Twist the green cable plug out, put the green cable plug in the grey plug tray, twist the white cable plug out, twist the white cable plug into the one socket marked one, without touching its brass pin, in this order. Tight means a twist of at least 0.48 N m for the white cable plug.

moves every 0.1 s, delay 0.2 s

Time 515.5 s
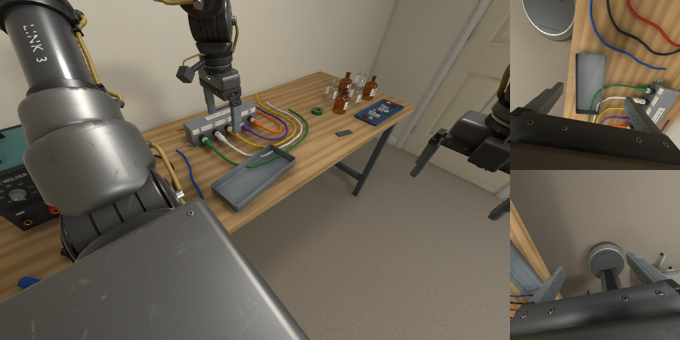C545 R587572309500600500562500421110e579489241 L480573370500600500438500579110e424495346

hold
R500502500 L500501500
R500506500e500506500 L500506500e500506500
R500512500e500513500 L500513499e500513500
R500518500e500519500 L500519499e500519500
R500523500e501521500 L500522500e500522501
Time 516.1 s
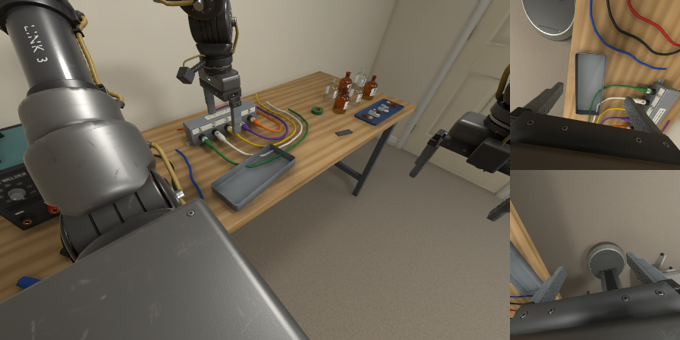C544 R587572309500600500562500421110e579489242 L480574370500600500438500579110e424495346

R500527499e502523501 L500526500e500524502
R500524500e501522500 L500524500e500522501
R500521500e500521500 L500521500e500521500
R500520499e500521500 L500520500e500521500
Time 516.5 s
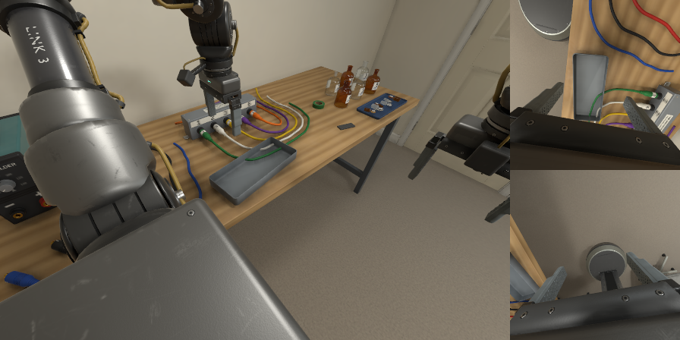C545 R587574309500600500562500421110e579489242 L480575370500600500438500579110e423496346

R500520499e500520500 L500520500e500521500
R500521500e500521500 L500521500e500521500
R500521500e500521500 L500521500e500521500
R500521500e500521500 L500520499e500521500
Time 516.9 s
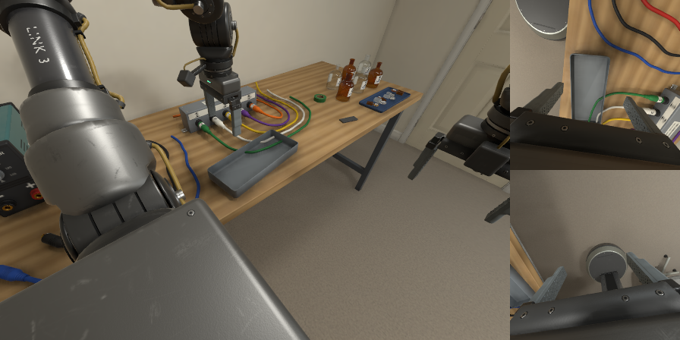C544 R587574309500600500562500421110e579490242 L480575371500600500438500579110e423496346

R500520499e500520500 L500519499e500520500
R500519499e499520500 L500519500e500520500
R500519500e499520499 L500519500e500520499
R500520500e499521500 L500520500e500520499
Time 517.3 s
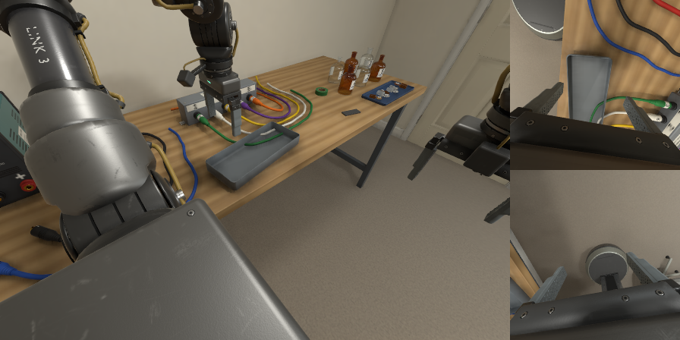C544 R587574309500600500562500421110e579489242 L480575370500600500438500579110e423496346

R501520500e500521500 L501520500e500521500
R501518500e499520499 L500519500e500520499
R500513500e498517499 L500514499e501516497
R500507499e498510499 L500507499e501509498
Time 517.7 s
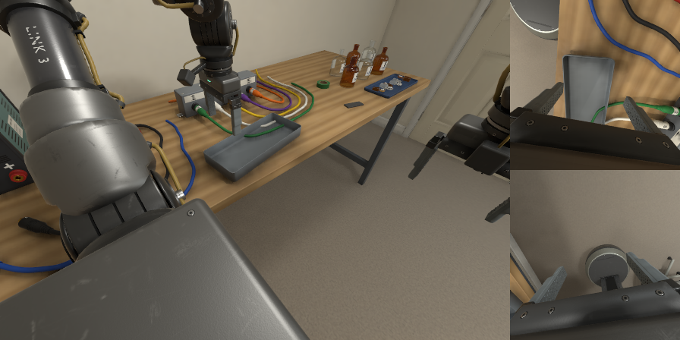C545 R587573309500600500562500421110e579489241 L480575371500600500438500579110e423496346

R500502499
hold
hold
hold
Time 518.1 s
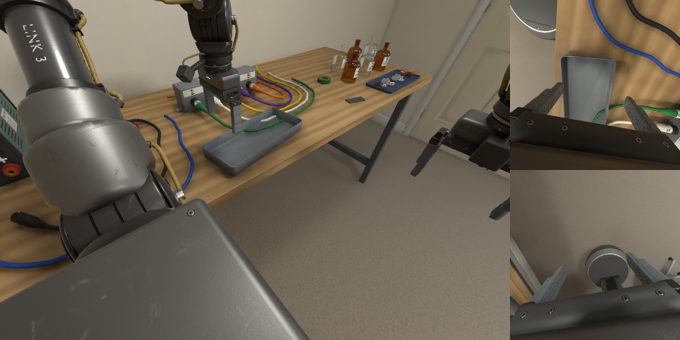C544 R587572309500600500562500421110e578489241 L480573370500600500438500579110e424495346

L499500503500501500488
L491499517502507501500e504489492
L483497533504514502476e508480485
L478497541505518502500e508485489
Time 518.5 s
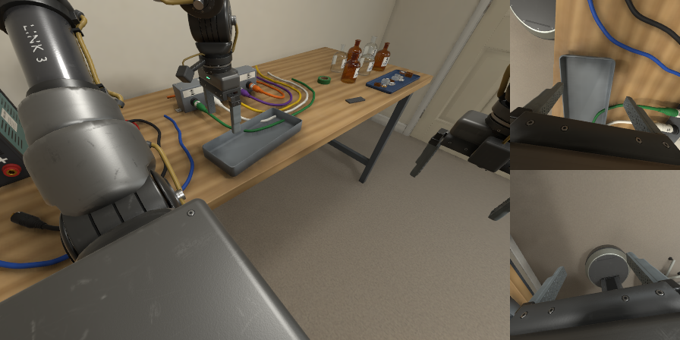C545 R587572309500600500562500421110e579489241 L479573373500600501442499581109e424493344

L478498542505518502480
L478500543506518503500
L478501543506518504488
L478502543505518504500
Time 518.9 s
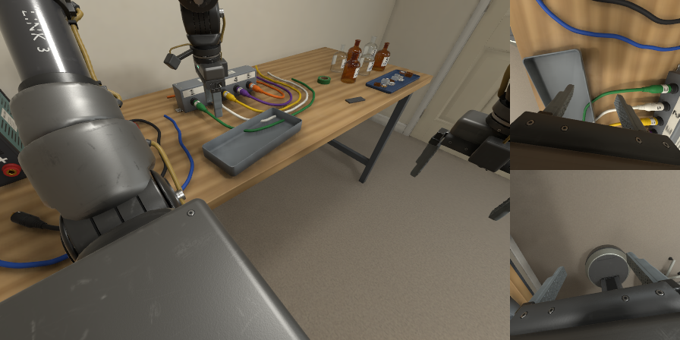C545 R587572309500600500562500421110e578489241 L470572391498600508465492593075e427490342

L478503542505518504492
L478506542505518504500
L479509542505517505500
L480514541505517505500
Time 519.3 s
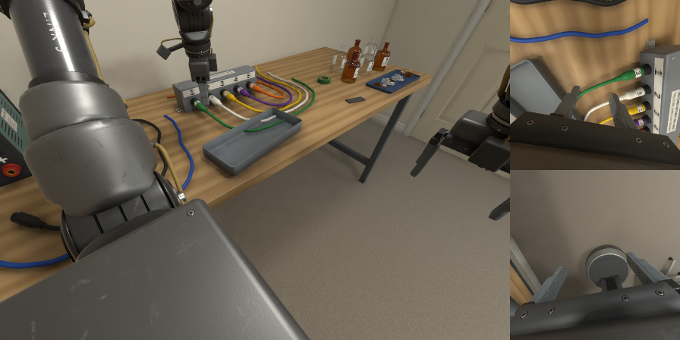C544 R587572309500600500562500421110e578489241 L460574409495599515491484598055e430492346

L481519538505518506500
L484527533505518506500
L488531527504516506500
L493522516503510504500
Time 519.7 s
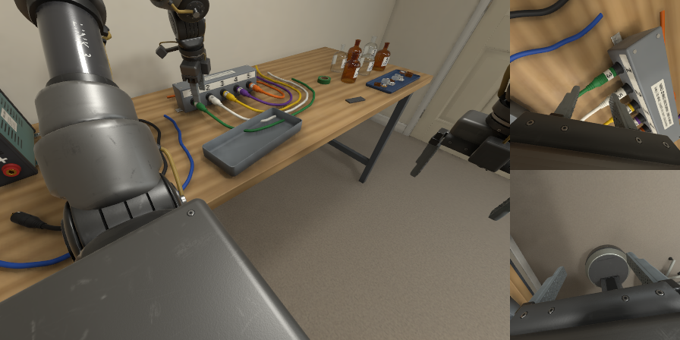C545 R587572309500600500562500421110e578489241 L453582425493597523518479596055e433497353

L498509506502504501500
hold
hold
hold
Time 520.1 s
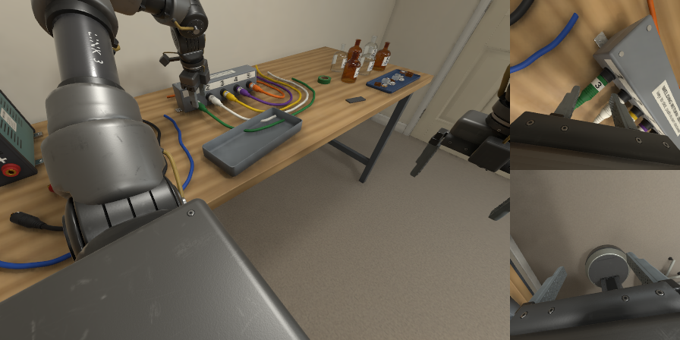C545 R587572309500600500562500421110e578489241 L451587429492596526528477593055e433501355

hold
hold
hold
hold
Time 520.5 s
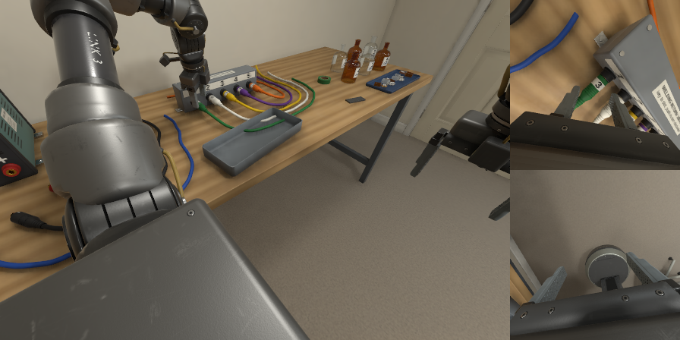C545 R587572309500600500562500421110e578489241 L451587429492596526527477593055e433501355

L498511503
L495521507
L495523507
L497516505
L499507501
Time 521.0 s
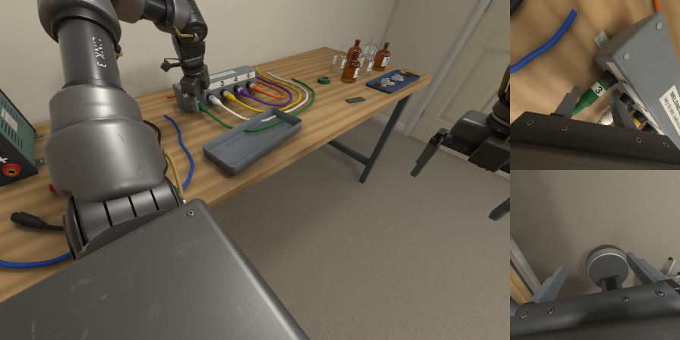C545 R587572309500600500562500421110e578489241 L450594431492596526527477593055e433505358

L500501499
hold
L500500500500500500460
L500500500500500500460
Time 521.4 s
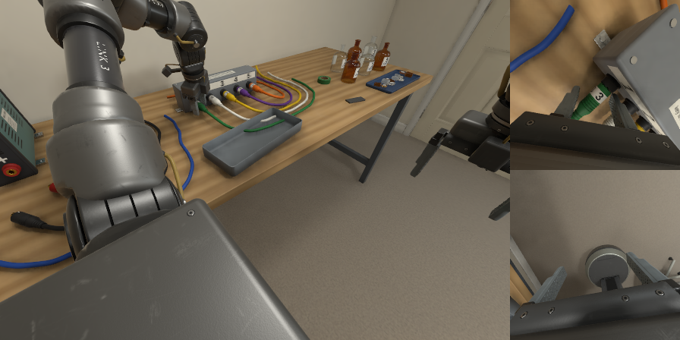C544 R587572309500600500562500421110e578489241 L449596432492596526528477593055e433506359

L500500500500500500460
L500499499500500500460
R500500500 L500499500500499500490
L500499500500498500490
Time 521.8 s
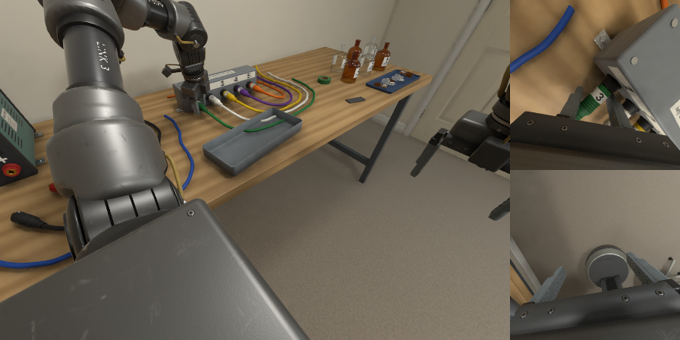C544 R587572309500600500562500421110e579489241 L449596432492596526528477593043e433506359

L500499500500498500490
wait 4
L501499501500495500500
L501498501500493500500
L501498501501492499500
L501498502502491499500
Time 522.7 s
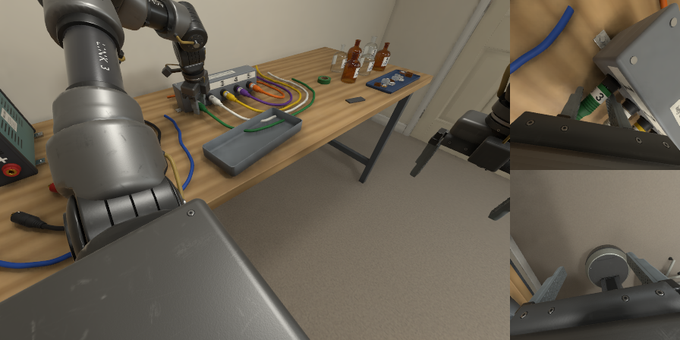C544 R587572309500600500562500421110e579489241 L449596432491596526528477593042e433506359

L501498502504491498500e499498499
L501498502505491498500
L501498502505491497500
L501498502505492497500
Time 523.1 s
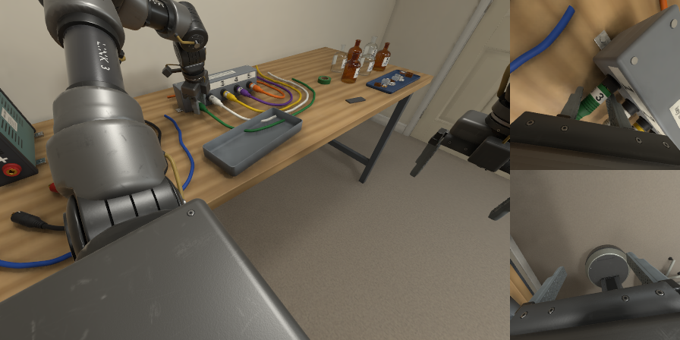C544 R587572309500600500562500421110e579489241 L449596432492596527527476593043e433506358

L501498502505492497500
L501498502505493497500
L501499502505493497500
L501499502505493497500
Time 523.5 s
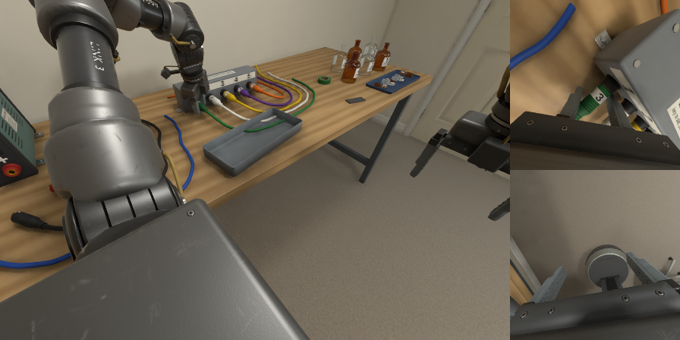C545 R587572309500600500562500421110e579489241 L449596432495595530525472593044e429506357

L501499501504493497500
L502499501504493497500
hold
L501499501502494498500
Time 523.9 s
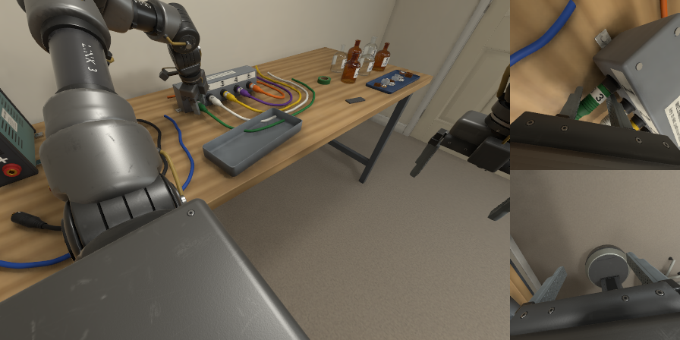C545 R587572309500600500562500421110e579489241 L449596432498594533523468592045e426507356

hold
hold
L501499501501497500510
L501499501500499500500
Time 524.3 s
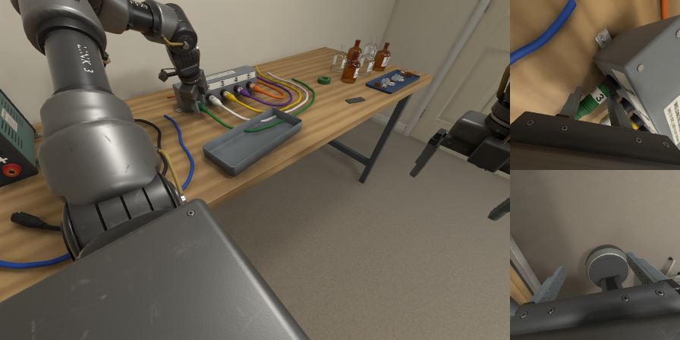C544 R587572309500600500562500421110e579489241 L449596432499594534522467592045e425507356

L501499501500499500500
L500500500499499500497
L499501499496501504500
L499501498493502508500
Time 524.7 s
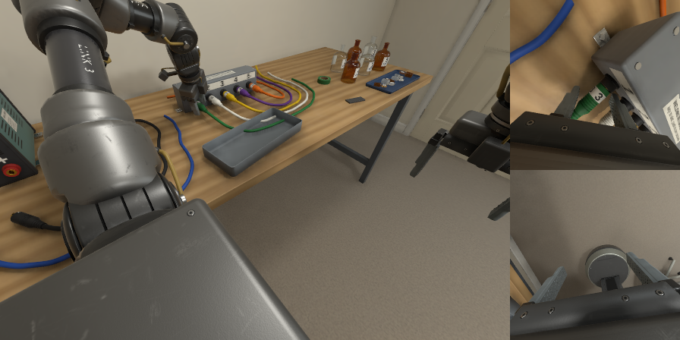C545 R587572309500600500562500421110e578489241 L449596432499594534523468592055e425507356

L501501498494502507500
hold
hold
L499499500500500500460
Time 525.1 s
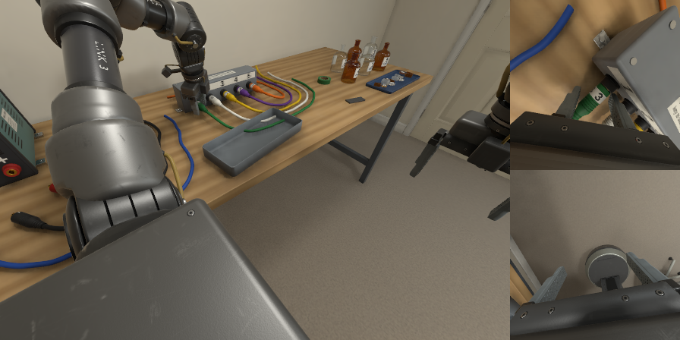C545 R587572309500600500562500421110e578489241 L449596432492596526528477593052e433506359

L500500500500500500460
L501499500500499500490
L501500500500499500490
L500500500500499500490
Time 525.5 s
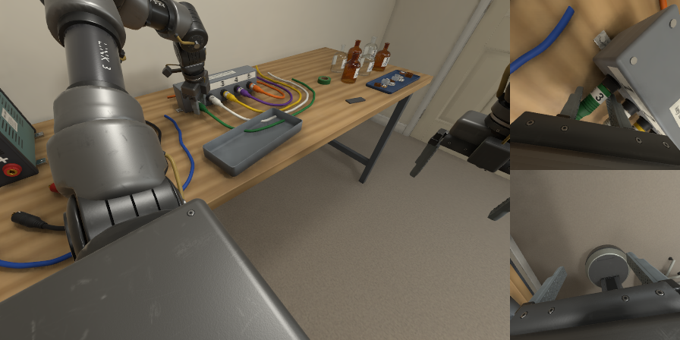C544 R587572309500600500562500421110e579489241 L449596432492596526528477593043e433506359

hold
hold
hold
hold
